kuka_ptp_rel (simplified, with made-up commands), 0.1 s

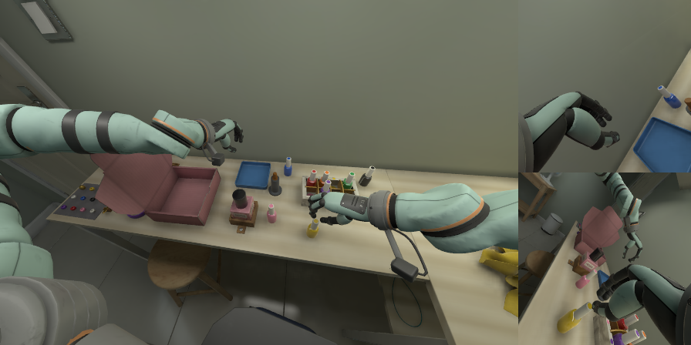R joints 117 66 -110 134 30 -15 75, 403 -13 104, 9 30 -95, 27 91 31, 10, tips 13 29 103, 18 50 104, 4 53 105. L joints 103 94 -91 135 53 -58 98, 531 240 160, 34 -6 -94, -93 14 -34, 20, tips 13 -23 105, 18 -56 106, 3 -55 105. Torso joints 162. Base. Head 19 36. Camera 197 30 472, 60 27 -75, 32 -94 -8

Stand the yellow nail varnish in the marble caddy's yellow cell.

R: GRIP(20.8)
